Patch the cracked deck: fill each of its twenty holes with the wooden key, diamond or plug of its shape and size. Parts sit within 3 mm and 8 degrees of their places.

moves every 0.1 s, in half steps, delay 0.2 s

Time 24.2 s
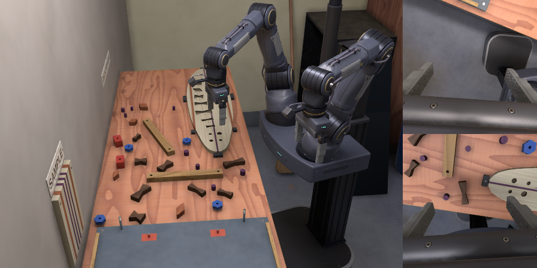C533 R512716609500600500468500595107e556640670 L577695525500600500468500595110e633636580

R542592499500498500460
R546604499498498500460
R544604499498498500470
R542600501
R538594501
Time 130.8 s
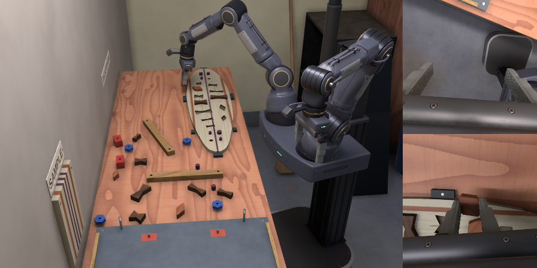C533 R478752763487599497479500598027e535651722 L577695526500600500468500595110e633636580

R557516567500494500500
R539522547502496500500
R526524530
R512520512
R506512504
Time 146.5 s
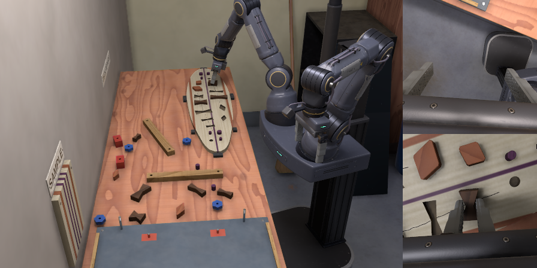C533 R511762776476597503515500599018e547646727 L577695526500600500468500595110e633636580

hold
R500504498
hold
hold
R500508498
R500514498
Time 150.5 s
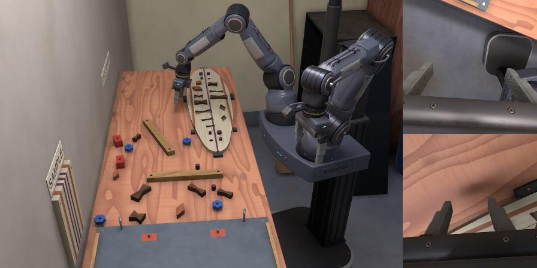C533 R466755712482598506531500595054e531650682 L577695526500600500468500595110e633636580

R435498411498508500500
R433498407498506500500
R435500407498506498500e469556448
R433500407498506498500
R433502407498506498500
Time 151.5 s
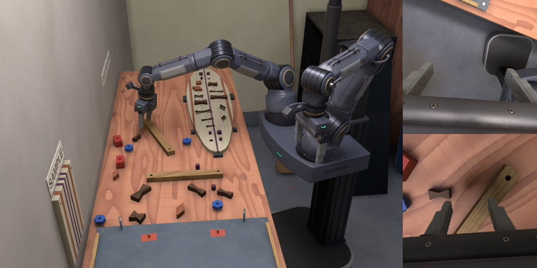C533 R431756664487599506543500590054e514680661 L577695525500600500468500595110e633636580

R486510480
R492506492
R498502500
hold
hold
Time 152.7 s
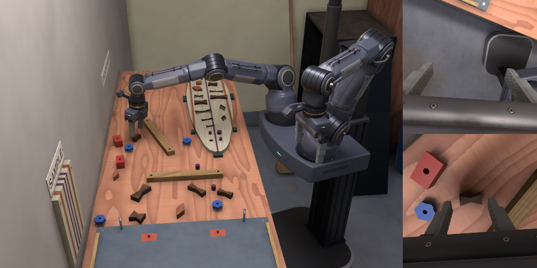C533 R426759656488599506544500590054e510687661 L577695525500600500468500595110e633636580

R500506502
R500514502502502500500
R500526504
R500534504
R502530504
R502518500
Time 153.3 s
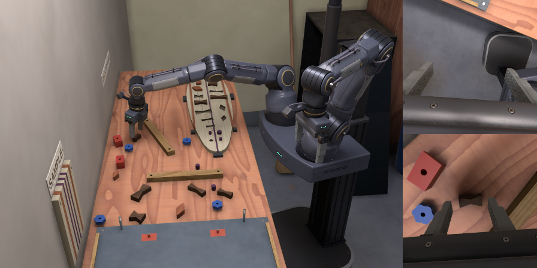C533 R426763657488599507545499589054e509690661 L577695525500600500468500595110e633636580

R502506500
hold
hold
R502498502500500500472
hold
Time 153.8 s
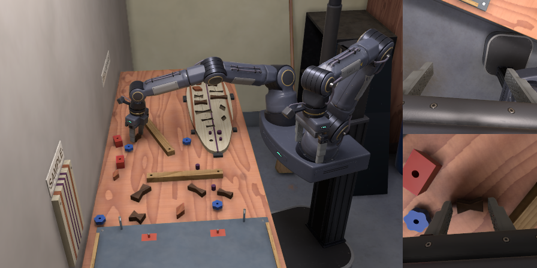C533 R426767657488599507545499589054e509691660 L577695525500600500468500595110e633636580

hold
hold
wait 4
R500492502
R502484502
R512468504500504500500
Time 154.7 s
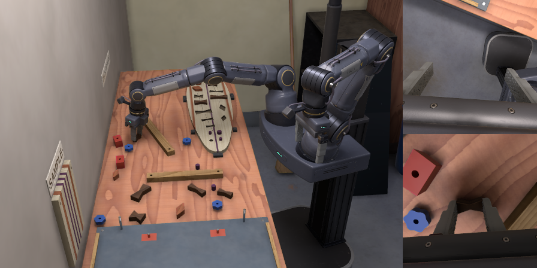C533 R426766657488599507545499589037e509691660 L577695525500600500468500595110e633636580

R526454506500508500500
R552446513500516500500e544432475
R576450519500524500500e563418467
R596462523500530500500e573416467
R610474526500534500500e578420471
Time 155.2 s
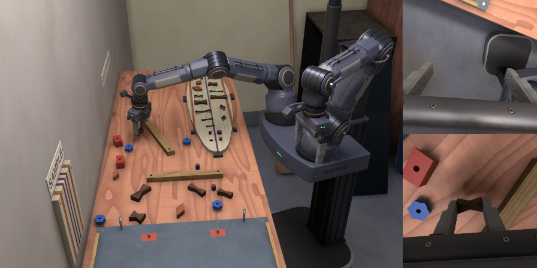C533 R433757658488599508552500586037e518677656 L577695525500600500468500595110e633636581

R612486528500534498500e576432475
R614494528500536498500
R614498528502536498500
R614500528502536500500
R614500528500536500500
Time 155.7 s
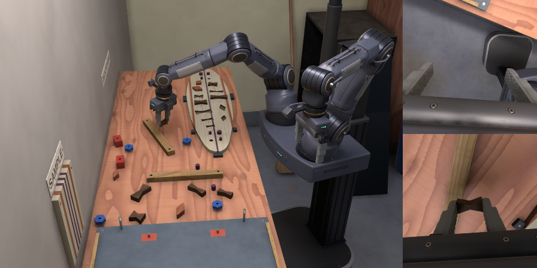C533 R460752665491599510575500566037e538659651 L577695525500600500468500595110e633636580

R616500530500538500500e574468485
R616504530500538498500e574476485
R610506526500536498500e568482487
R602512524500532498500
R586518521502526500500
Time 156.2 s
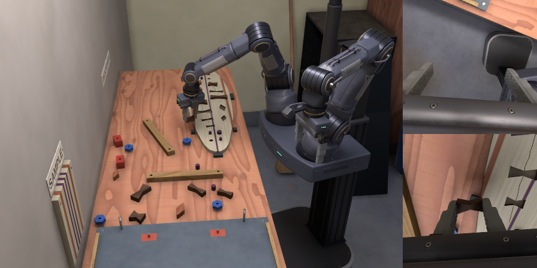C533 R490753672494599513592500538037e557651648 L577695525500600500468500595110e633636580

R562524517502520500500
R538526511500512498500
R516520506
R506512504
R500504502
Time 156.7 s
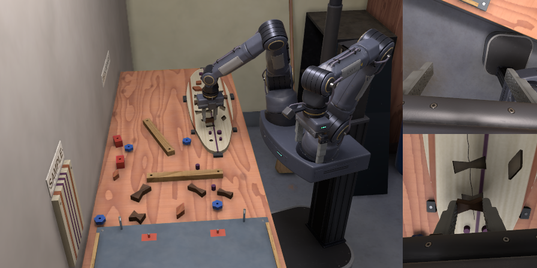C533 R506758675497599514598500521037e564650646 L577695525500600500468500595110e633636580

hold
hold
hold
R502506502500502502500
R502512502
R502516502
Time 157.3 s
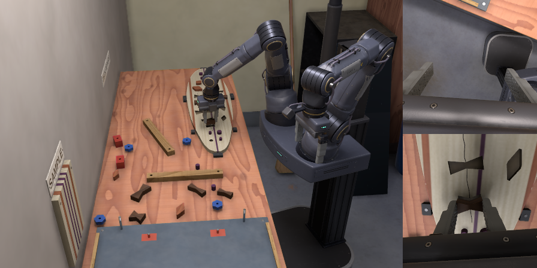C533 R506759675498599514598499521037e562650646 L577695525500600500468500595110e633636580

R500514502
R500512502
R502510502
R502508502
hold
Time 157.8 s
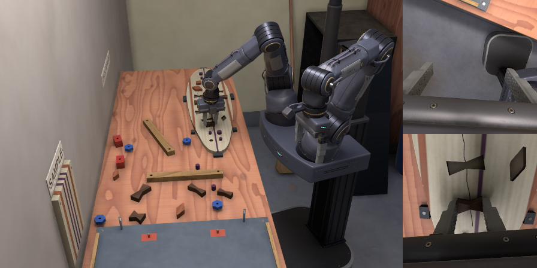C533 R506763675497599514598500520037e560651646 L577695525500600500468500595110e633636580

hold
hold
R502508502
R502514502
R500516502
R502514502
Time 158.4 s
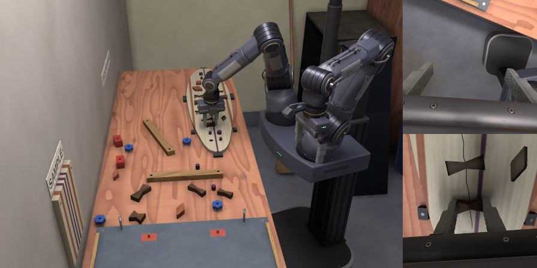C533 R506765676497599514598500520037e559652645 L577695525500600500468500595110e633636580

R502516502
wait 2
R502508502
R502500502500500500510
R502500502500500500508
hold
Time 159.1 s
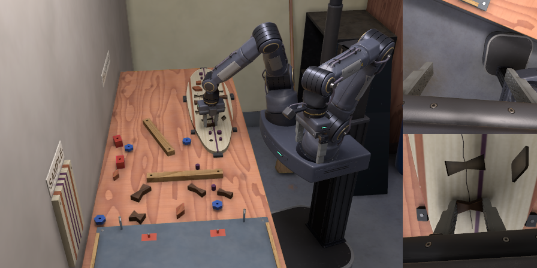C533 R506765676498599514598500520037e559652645 L577695525500600500468500595110e633636580

hold
hold
hold
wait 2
R500494500
R500486500
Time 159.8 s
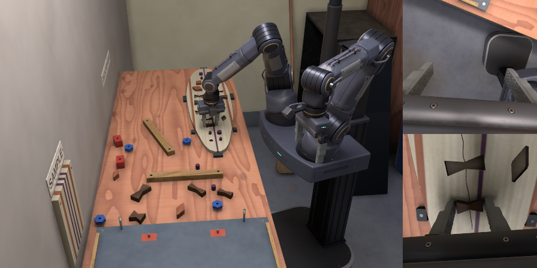C533 R506765676498599514598499520045e559652645 L577695525500600500468500595110e633636580

R500476492498498500500
R498468478498496500488
R495466450498492500500
R491470428498486500500
R487478406496482500500
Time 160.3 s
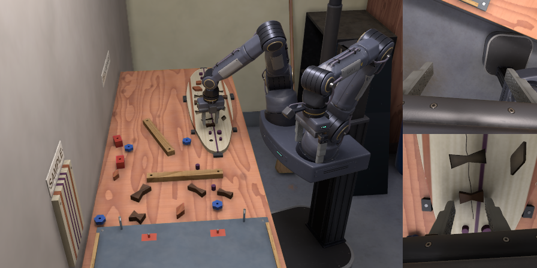C533 R505759670497599513597500523041e564650645 L577695525500600500468500595110e633636580

R486486394496482500500e522518470
R486492388496480498500e515524466
R486496388496480498500e506524470
R486498390494480498500e500524476
R486498388494480498500
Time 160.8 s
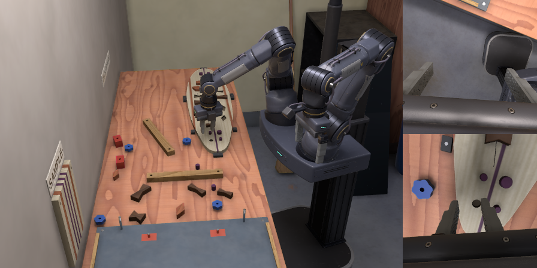C533 R502755643496599510592499539033e570655638 L577695525500600500468500595110e633636580

R486500390494480498500
R486500388494480498500
R486500390494480498500
R486498390494480498500
R486500390496480498500e474546470
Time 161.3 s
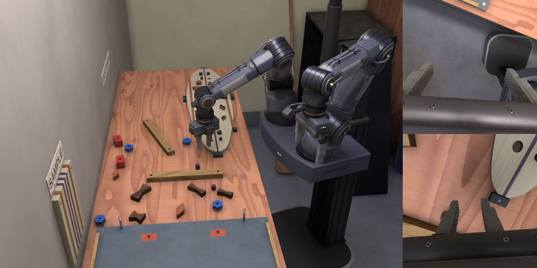C533 R498755613497600506583499555033e567663632 L577695525500600500468500595110e633636580

R486500390496480498500e470552470
R486502388496480498500e462558473
R486502392494482498500e454562477
R486506398494482498500
R485508406496484498500
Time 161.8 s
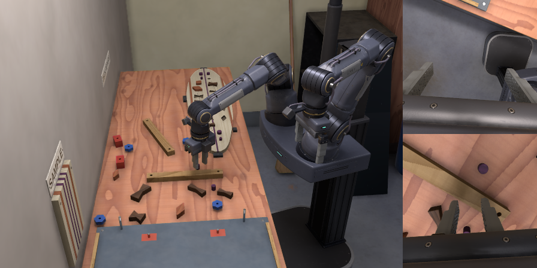C533 R494756584499600503573499569033e558676624 L577695525500600500468500595110e633636580

R491512430496488498500
R495514454496492500500
R498510478
R500506492498498500500
R500502498
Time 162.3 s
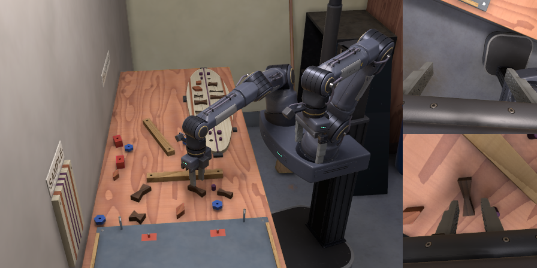C533 R492759568500600500566500575033e548691622 L577695525500600500468500595110e633636580

hold
hold
R500498504
hold
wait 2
R500498504
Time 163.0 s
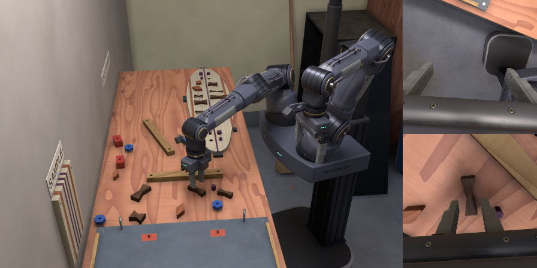C533 R492760567500600500565500576033e547691622 L577695525500600500468500595110e633636580

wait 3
R502504504
R502512504
R502524504
R500532502
R500528502
R500516502
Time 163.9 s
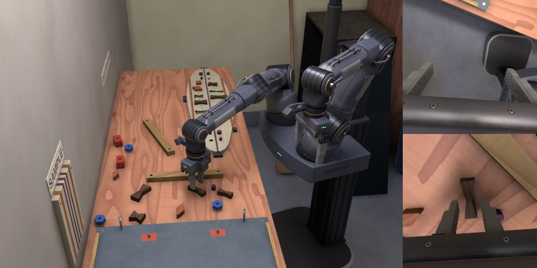C533 R492762568500600500565500576033e547692622 L577695525500600500468500595110e633636580

hold
hold
R502498504500498502467
hold
R502498502500500500500
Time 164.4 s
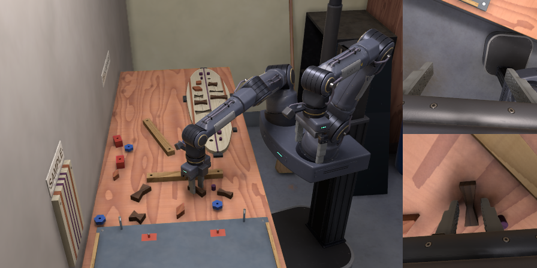C533 R491766568500600500565500576033e547694621 L577695525500600500468500595110e633636580

hold
hold
hold
hold
hold
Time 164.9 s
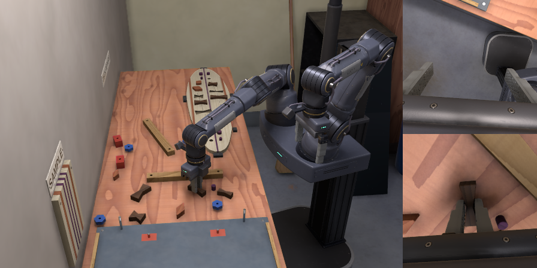C533 R491766568500600500565500576012e547694621 L577695525500600500468500595110e633636580

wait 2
R502492502
R502484504
R502468514
R502454530500498500500
R501444556500494500500
R501448580500492500500e538422519
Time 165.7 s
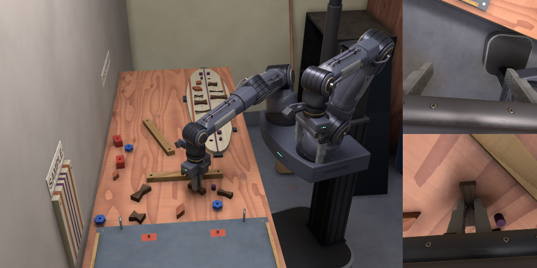C533 R491763569500600500565500576012e549689622 L577695525500600500468500595110e633636580

R502462602500490500500
R504476612502490500500
R504488616502490500500
R506492618502490500500
R506496622502488500500e515444540
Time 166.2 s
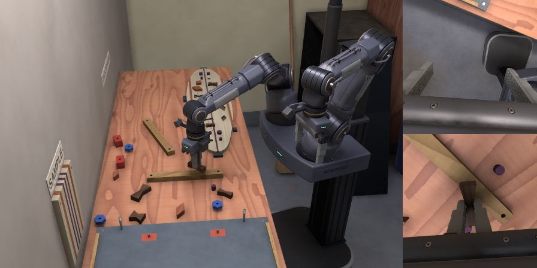C533 R492753592500600500559500581012e557668630 L577695525500600500468500595110e633636580

R508498620500488500500e511450542
R508498620500490500500
R508498620502490500500
R510498620502490500500
R512500620502488500500
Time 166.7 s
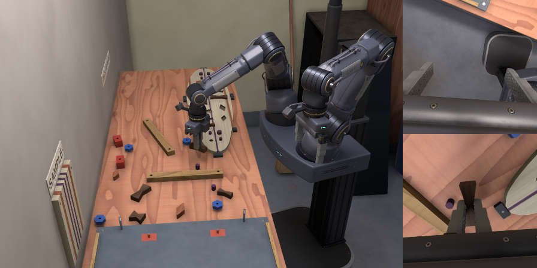C533 R493752622499600500551501586012e559655642 L577695525500600500468500595110e633636580

R512498620500488500500e493462556
R512498618500488500500e491468556
R512498616500490500500
R514498616502490500500
R516498618502490500500
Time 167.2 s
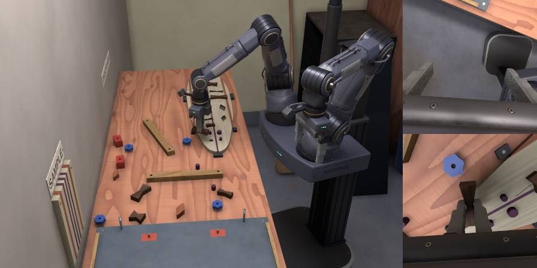C533 R496752652499600500541501591012e557645657 L577695525500600500468500595110e633636580

R518500620500488500500
R518500618500488500500
R518498618502490500500e493484564
R518498616502490500500e495488562
R520498616500490500500
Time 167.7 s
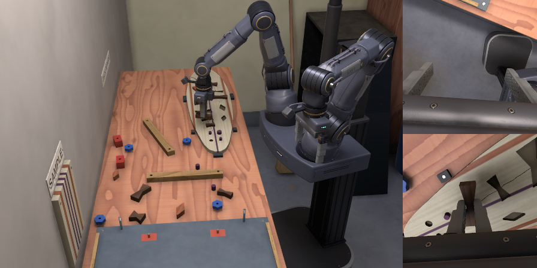C533 R500752682499600499532501595012e555638676 L577695525500600500468500595110e633636580

R522500614500488500500
R522500618502488500500
R522500616502490500500
R524498614502490500500
R526498616500490500500
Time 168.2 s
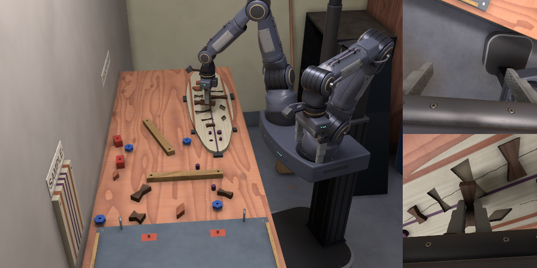C533 R504752709499600500523501597012e555636691 L577695526500600500468500595110e633636580

R526500614500490500500
R526502614500490500500e487510544
R526506608502488500500
R524512602502490500500
R523518588502492500500
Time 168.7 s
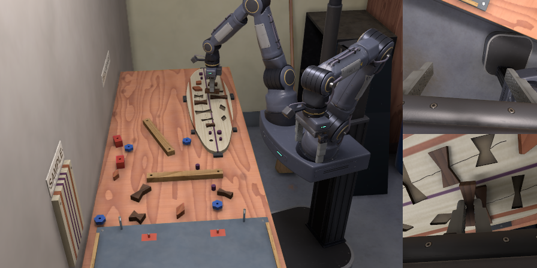C533 R511753741499600499513501599012e553638709 L577695526500600500468500595110e633636580

R517524562500494500500
R511526538500496500500
R506520516
R502512506
hold
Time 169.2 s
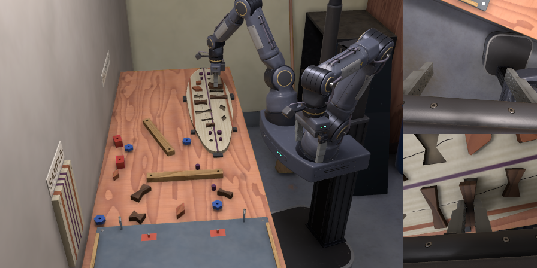C533 R515758758500600500507500600012e546643715 L577695526500600500468500595110e633636580

hold
hold
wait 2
R502500496
hold
hold
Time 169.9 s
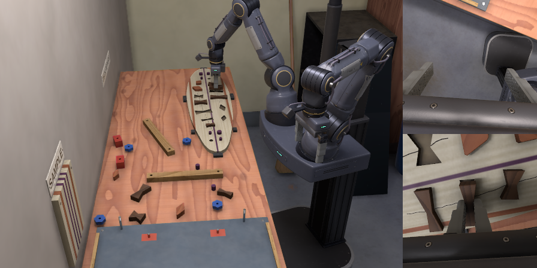C533 R515759758500600500507500600012e545643715 L577695526500600500468500595110e633636580

hold
R502506500
R504512498
R504516498
R502514500
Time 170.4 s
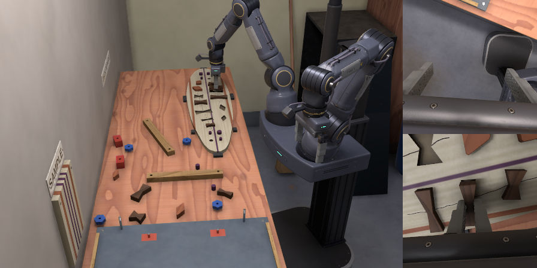C533 R515761758500600500507500600012e544643715 L577695526500600500468500595110e633636580

R502512500
R502512500
hold
hold
hold
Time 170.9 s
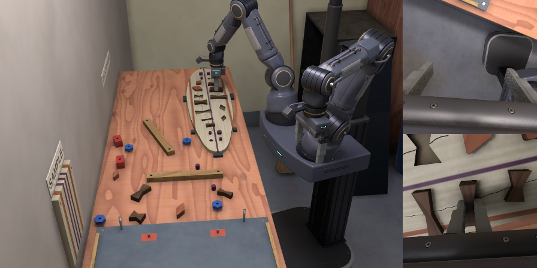C533 R515762758499600500507500600012e543644716 L577695525500600500468500595110e633636580

R502504502
R500500504
R500498504
R502498502502500500500
R502500500
R502504500
R502506500
